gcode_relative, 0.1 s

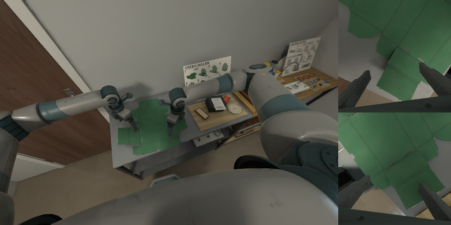R 447 -139 109, -1 1 -100, 74 -67 -1, 120. L 535 146 108, -1 -1 -100, -74 -67 1, 120. Base. Head -14 54. Camera 128 -18 735, 56 -14 -82, -25 -97 0

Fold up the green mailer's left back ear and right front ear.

T1 G91 G1 X-8.6 Y6.4 Z-6.3 A0.0 B-0.1 C-8.3 S120.5
T2 G91 G1 X8.5 Y-6.8 Z-6.6 A0.1 B0.1 C8.5 S120.4
